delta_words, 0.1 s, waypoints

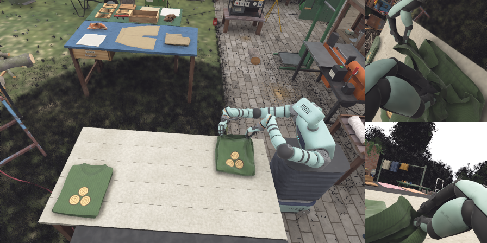R 347 1279 1086, -2 62 -79, -68 -59 -44, 0, tips 15 36 103, 18 49 106, 5 45 105. L 545 1280 1062, 0 98 -18, 100 -1 -8, 0, tips 14 -40 101, 19 -47 105, 6 -45 104. Base. Camera 1372, 3 73 68, 100 -4 0

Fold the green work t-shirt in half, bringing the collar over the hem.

R left 1 down 7 away 5 tipnear 2t504534477i498473485m499487493 L right 7 down 4 away 4 tipnear 2 cw 1t504472481i497524486m498511494 B500501500
